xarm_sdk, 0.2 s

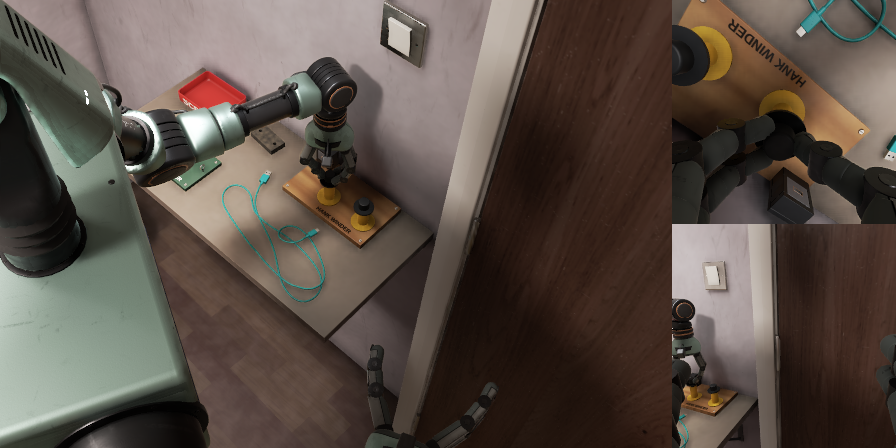R 410 -94 335, 70 71 7, 71 -70 4, 126, tips 0 -75 146, 12 74 147, -12 74 147. L 492 449 89, 0 0 -100, -88 47 0, 11, tips 0 13 144, 12 -14 146, -12 -14 146. Base. Camera 134 -403 1195, 24 54 -81, 93 -37 2
right.set_servo_cartesian([410.4, -94.2, 334.8, 30.3, -85.5, -164.8])
right.set_gripper_position(850)
right.move_thumb(0.0, -74.9, 145.6)
right.move_index(11.5, 73.6, 146.7)
right.move_middle(-11.5, 73.6, 146.7)
left.set_servo_cartesian([491.9, 448.9, 89.0, 180.0, 0.2, -118.3])
left.set_gripper_position(72)
left.move_thumb(0.0, 13.3, 144.3)
left.move_index(11.5, -14.5, 145.8)
left.move_middle(-11.5, -14.4, 145.7)
base.move(0.0, 0.0, 0.0)

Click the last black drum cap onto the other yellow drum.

right.set_servo_cartesian([410.2, -94.3, 334.9, 30.2, -85.5, -164.7])
left.set_servo_cartesian([491.7, 449.6, 80.9, 180.0, 0.3, -118.3])
left.set_gripper_position(0)
left.move_thumb(0.0, -9.2, 132.8)
left.move_index(11.5, 3.7, 138.1)
left.move_middle(-11.5, 4.6, 137.7)
base.move(0.0, -0.1, 0.0)
